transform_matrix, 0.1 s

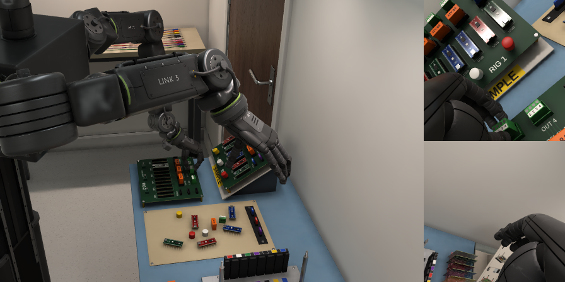R 559 -100 503, 0 0 -100, 100 0 0, 81, tips 13 -10 103, 18 89 104, 3 90 105, -11 90 102, -24 88 86. L 281 480 53, 0 0 -100, -91 -42 0, 9, tips 12 -27 104, 20 -48 106, 5 -50 105, -8 -35 50, -18 -34 45. Base. Camera 640 -829 1020, -19 82 -54, 97 24 3
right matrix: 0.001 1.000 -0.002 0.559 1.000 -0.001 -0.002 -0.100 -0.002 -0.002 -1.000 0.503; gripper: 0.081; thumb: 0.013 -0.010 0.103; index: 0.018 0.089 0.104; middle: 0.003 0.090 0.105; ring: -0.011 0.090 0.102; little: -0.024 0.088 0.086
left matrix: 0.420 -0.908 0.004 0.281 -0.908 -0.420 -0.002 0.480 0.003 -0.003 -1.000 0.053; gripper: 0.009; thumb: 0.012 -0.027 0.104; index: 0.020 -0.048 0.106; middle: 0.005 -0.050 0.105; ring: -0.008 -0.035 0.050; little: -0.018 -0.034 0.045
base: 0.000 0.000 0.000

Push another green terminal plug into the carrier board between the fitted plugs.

right matrix: 0.001 1.000 -0.002 0.560 1.000 -0.001 0.000 -0.100 0.000 -0.002 -1.000 0.502
left matrix: 0.475 -0.880 0.003 0.280 -0.880 -0.475 -0.002 0.481 0.003 -0.001 -1.000 0.051; gripper: 0.000; thumb: 0.014 -0.036 0.102; index: 0.019 -0.043 0.104; middle: 0.005 -0.048 0.105; ring: -0.009 -0.034 0.050; little: -0.017 -0.034 0.045
